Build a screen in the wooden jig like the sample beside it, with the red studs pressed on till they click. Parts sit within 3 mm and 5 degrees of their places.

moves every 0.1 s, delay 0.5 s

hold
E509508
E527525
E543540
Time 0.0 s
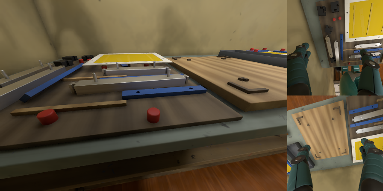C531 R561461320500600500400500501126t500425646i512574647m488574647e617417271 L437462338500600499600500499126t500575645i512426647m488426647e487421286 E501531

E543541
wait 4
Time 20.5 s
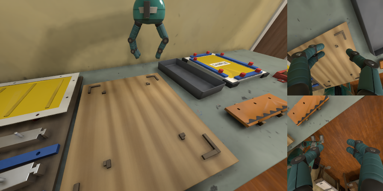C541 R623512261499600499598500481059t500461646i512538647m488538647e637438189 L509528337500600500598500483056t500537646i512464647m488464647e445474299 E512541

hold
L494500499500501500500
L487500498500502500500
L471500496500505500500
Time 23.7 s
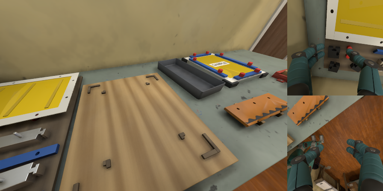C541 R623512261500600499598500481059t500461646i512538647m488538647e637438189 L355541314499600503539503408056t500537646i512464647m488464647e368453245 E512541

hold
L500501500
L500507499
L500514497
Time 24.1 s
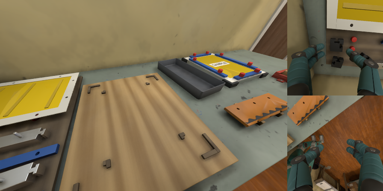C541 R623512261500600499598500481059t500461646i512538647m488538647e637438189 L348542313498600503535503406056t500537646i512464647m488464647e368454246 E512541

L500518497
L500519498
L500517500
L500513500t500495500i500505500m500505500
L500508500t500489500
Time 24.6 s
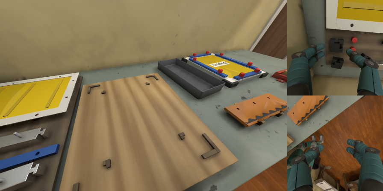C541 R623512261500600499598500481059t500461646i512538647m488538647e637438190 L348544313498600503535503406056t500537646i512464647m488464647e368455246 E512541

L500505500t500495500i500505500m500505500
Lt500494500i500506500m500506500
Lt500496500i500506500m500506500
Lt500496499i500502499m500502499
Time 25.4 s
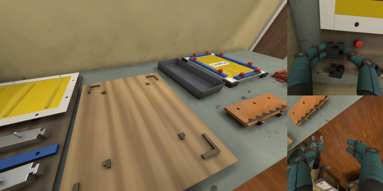C541 R623512261500600499598500481059t500461646i512538647m488538647e637438189 L348554313498600503535503406042t500529646i512471647m488471647e368461247 E512541

Lm500512497
L500499500
L500492500
L500483500i500512497
L501474500
L505471501500501499500
L517476503500505499500
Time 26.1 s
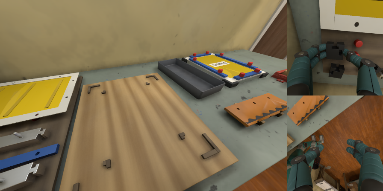C541 R623512261500600499598500481059t500461646i512538647m488538647e637438189 L348553312498600503535503406038t500527645i512472646m488472646e368461247 E512541

L532485505500509499500
L548493507499513499500
L558498508499516499500
L564500510500518499500
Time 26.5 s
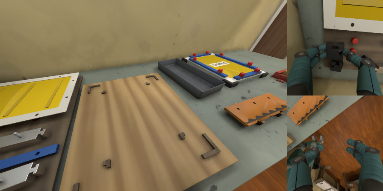C541 R623512261500600499598500481059t500461646i512538647m488538647e637438189 L349545313498600503535504406038t500527645i512472646m488472646e367456246 E512541

L565500510500518499500e504509513
L565500510499518499500e506514519
L565500509499518499500e508516522
L564498511499518499500
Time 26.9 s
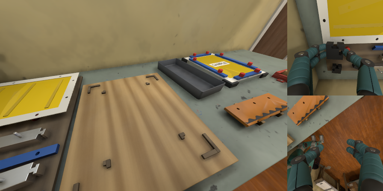C541 R623512261500600499598500481059t500461646i512538647m488538647e637438190 L364540315500600503520503402038t500527645i512472646m488472646e368451245 E512541

L564502508498519499500
L565500510499518498500
L565499510499518499500
L565500510499518499500
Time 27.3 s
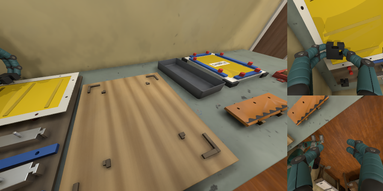C541 R623512261500600499598500481059t500461646i512538647m488538647e637439190 L392540319502600502493502400038t500527645i512472646m488472646e369456250 E512541

L565500510499518499500
L564500510499518499500
L564500509499518500500
L565500509500518500500
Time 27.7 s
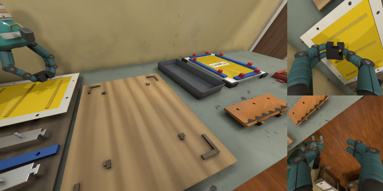C541 R623512261500600499598500481059t500461646i512538647m488538647e637438190 L420540323504600499467501406038t500527645i512472646m488472646e375465262 E512541

L565500510500518500500e550508532
L565500510499518500500e554505529
L565499510499518500500e558504525
L565499509499518499500e561502520
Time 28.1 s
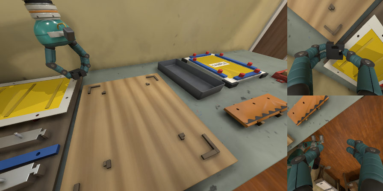C541 R623512261500600499598500481059t500461646i512538647m488538647e637438190 L448540328504600497443499418038t500527645i512472646m488472646e389475277 E512541

L564500509499518500500
L559500508499517500500
L554501508500515500500
L542503506500512500500
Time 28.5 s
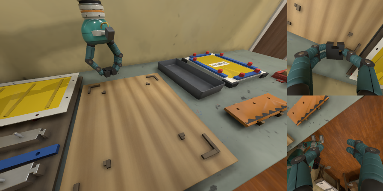C541 R623512261500600499598500481059t500461646i512538647m488538647e637438190 L476540332502600494423498437038t500527645i512472646m488472646e411479291 E512541

L529506504500508500500
L516511503500504499500
L506515502
L501513501501500500500
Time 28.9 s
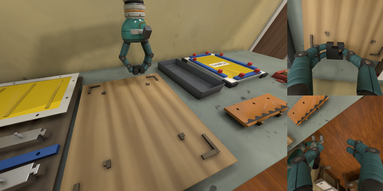C541 R623512261500600499598500481059t500461646i512538647m488538647e637438190 L502540336500600492409497459038t500527645i512472646m488472646e438480298 E512541

L500509500
L500506499
hold
L500501500
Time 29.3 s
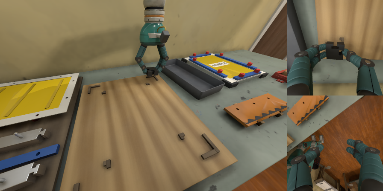C541 R623512261500600499598500481059t500461646i512538647m488538647e637438190 L513544337500600491405497468038t500527645i512472646m488472646e454480298 E512541

hold
hold
hold
L500502500500501500500
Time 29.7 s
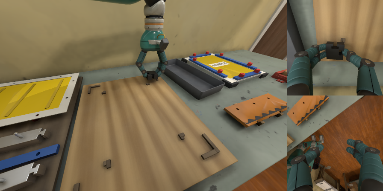C541 R623512261500600499598500481059t500461646i512538647m488538647e637438190 L513548337500600492405497468038t500527645i512472646m488472646e455482297 E512541

L499505499500501499500
L499505499
L500503501
L502502502
L502502503
L500501502503500499500
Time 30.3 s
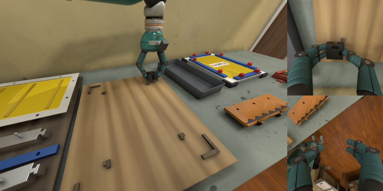C541 R623512261500600499598500481059t500461646i512538647m488538647e637438190 L514548337500600492405497469038t500527645i512472646m488472646e455482297 E512541

L499502500505500498500
L499503499505500497500
L499503498504500498500
L499502499503500499500
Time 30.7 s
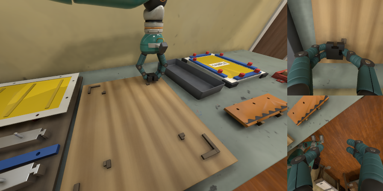C541 R623512261500600499598500481059t500461646i512538647m488538647e637438190 L514550338501600492405498469038t500527645i512472646m488472646e455483297 E512541

hold
hold
L500501500t500489497i500509498m500508498
Lt500496499i500503499m500503499
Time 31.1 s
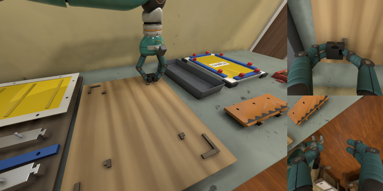C541 R623512261500600499598500481059t500461646i512538647m488538647e637438190 L514551338503600498405503469038t500527645i512472646m488472646e451484297 E512541

Lt500501500i500499500m500499500
Lt500502500i500498500m500498500
Lt500503500i500496500m500496500
Lt500503499i500495500m500495500
Lt500508500i500492501m500491501
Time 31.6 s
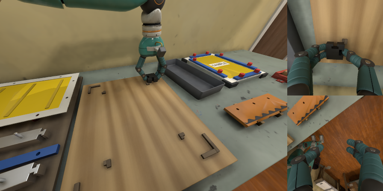C541 R623512261500600499598500481059t500461646i512538647m488538647e637438190 L513551338504600500405504469038t500527645i512472646m488472646e449485297 E512541

Lt500506500i500491501m500491501
Li500495501m500494501
Li500500499m500499500
L500494500i500502500m500502500
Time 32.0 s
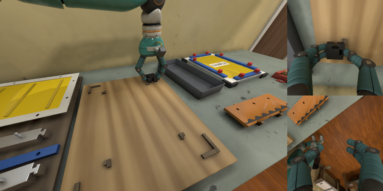C541 R623512261500600499598500481059t500461646i512538647m488538647e637438190 L513551338504600500405504469042t500530645i512470646m488471646e449485297 E512541

L499487500
L491481499500498500500i500501500e486489504
L479479496500495500500e473488504
L462484493500492500500
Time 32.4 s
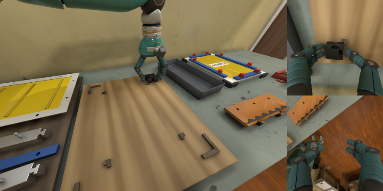C541 R623512261500600499598500481059t500461646i512538647m488538647e637438190 L513551338504600500405504469057t500536645i512462647m488462647e449485297 E512541

L447492491500488500500
L437499488499486500500
L434500488499485500500
L434500488500485500500
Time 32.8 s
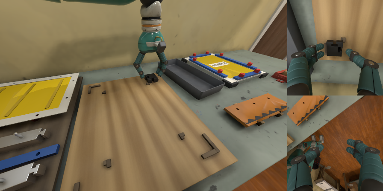C541 R623512261500600499598500481059t500461646i512538647m488538647e637438190 L512546337504600500405504468056t500537645i512464647m488463647e447482298 E512541

L434500488500485500500e443491476
L434500488499485500500e446487473
L434500488499485500500
L435501488500485501500
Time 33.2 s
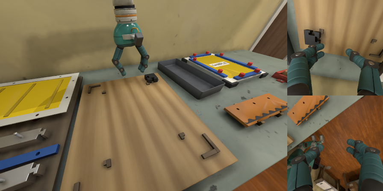C541 R623512261500600499598500481059t500461646i512538647m488538647e637438190 L491542334504600501412504453056t500537645i512464647m488464647e425481296 E512541

L435500489500485501500
L434501488499485500500
L434500488500485500500
L434500488500485500500
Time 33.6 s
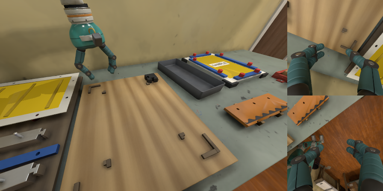C541 R623512261499600499598500481059t500461646i512538647m488538647e637438189 L463542328504600502424504435056t500537645i512464647m488464647e399478285 E512541

L434500488500485500500
L434500489500485500500
L435500489500485501500
L434500488499485501500
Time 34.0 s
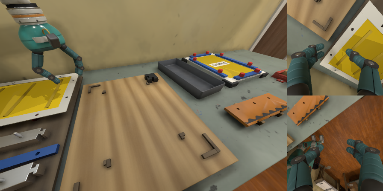C541 R623512261500600499598500481059t500461646i512538647m488538647e637438189 L435542323503600503441504420056t500537645i512464647m488464647e381470270 E512541

L434500488500485500500
L434500488500485500500
L434500488500485500500
L435501488500486500500
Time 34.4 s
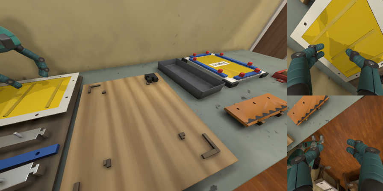C541 R623512261500600499598500481059t500461646i512538647m488538647e637438189 L406542318502600504460504408056t500537645i512464647m488464647e371459254 E512541

L435501488500485501500
L436500489500485501500
L439500489500486500500
L448501490500489500500
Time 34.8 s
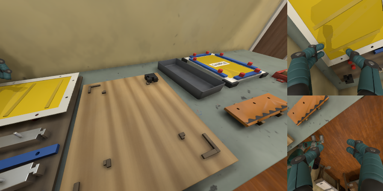C541 R623512261500600499598500481059t500461646i512538647m488538647e637438189 L378542313501600504482504402056t500537645i512464647m488464647e368450244 E512541

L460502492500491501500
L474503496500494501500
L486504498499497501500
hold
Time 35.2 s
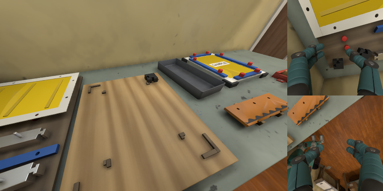C541 R623512261500600499598500481059t500461646i512538647m488538647e637438189 L350542308500600504504504400056t500537645i512464647m488464647e367448242 E512541

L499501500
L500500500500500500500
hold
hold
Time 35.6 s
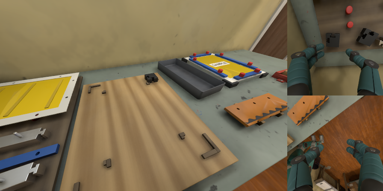C541 R623512261500600499598500481059t500461646i512538647m488538647e637438189 L332542304500600504517504402056t500537645i512464647m488464647e367454243 E512541

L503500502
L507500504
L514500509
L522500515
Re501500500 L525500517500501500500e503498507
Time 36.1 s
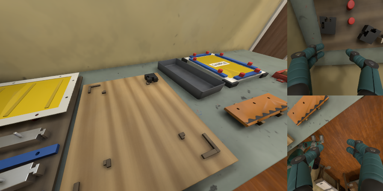C541 R623512261500600499598500481059t500461646i512538647m488538647e637438190 L330543304499600503518503402056t500537645i512464647m488464647e367455244 E512541

L523500516
L516499512
L509501505
L503499502
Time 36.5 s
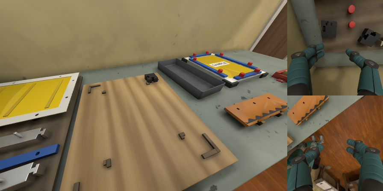C541 R623512261500600499598500481059t500461646i512538647m488538647e637438190 L333543306499600503518503402056t500537645i512464647m488464647e367455244 E512541

L501500501
hold
hold
L500506500
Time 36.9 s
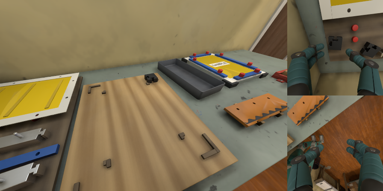C541 R623512261500600499598500481059t500461646i512538647m488538647e637438189 L343543312499600503517503402056t500537645i512464647m488464647e368455247 E512541

L500513499
L500518499
L499517500
L500515500501500500500
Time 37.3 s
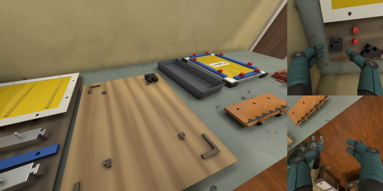C541 R623512261500600499598500481059t500461646i512538647m488538647e637438190 L344543313499600503517503402056t500537645i512464647m488464647e368455247 E512541

L500512500t500496500i500504500m500504500
L500508500t500493500i500507500m500507500
L500505500t500492499i500506499m500506499
Lt500498500i500503500m500503500
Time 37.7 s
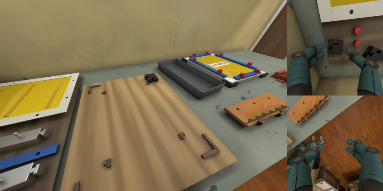C541 R623512261500600499598500481059t500461646i512538647m488538647e637438190 L344549313499600503518503402056t500537645i512464647m488464647e368458248 E512541

Lt500496500i500505500m500505500
hold
Lt500499500i500501500m500505500
Lt500489497i500508498m500508498
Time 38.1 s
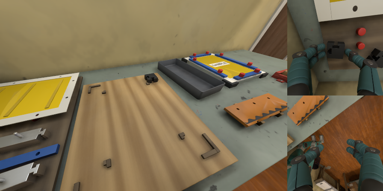C541 R623512261500600499598500481059t500461646i512538647m488538647e637438190 L344553313499600504517504402047t500532645i512468647m488468647e368461248 E512541

Lt500478492i500516495m500516495
Lt500473490i500519494m500519494
Lt500476492i500518495m500518495
L500499500t500477492
L500492500t500478493i500517496m500517495
